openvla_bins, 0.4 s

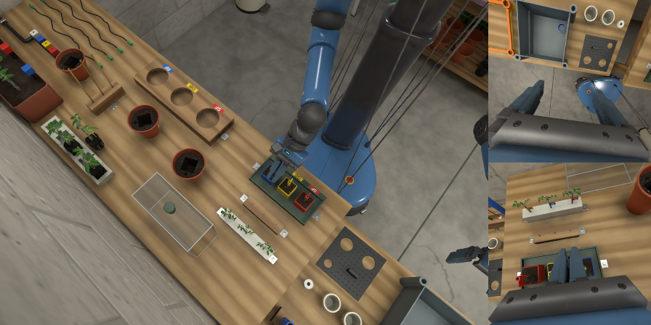R 91 40 928, -40 72 57, -74 -62 26, 9. L 537 261 712, -2 39 92, -73 -63 25, 94. Base. Camera 1790, 0 -38 -93

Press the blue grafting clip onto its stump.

126 110 143 128 128 128 15 128 128 128 128 128 128 255 128 128 128
